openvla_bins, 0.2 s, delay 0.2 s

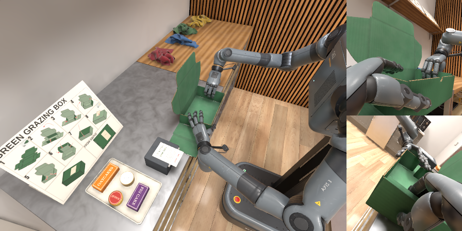R 231 -122 1060, -7 77 63, -44 55 -71, 4, tips 17 39 121, 25 59 125, 6 60 125, -14 62 120. L 171 46 917, 40 -28 87, 57 82 1, 85, tips 46 -22 125, 30 -117 118, 6 -130 118, -22 -142 99. Base. Camera 1555, -1 -67 -75

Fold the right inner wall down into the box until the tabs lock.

128 129 129 137 131 125 0 128 130 127 128 127 128 128 128 128 128 127 128 128 128 128 128 128 128 225 128 128 128 128 128 128 128 128 128 128 128 128 128 128 128
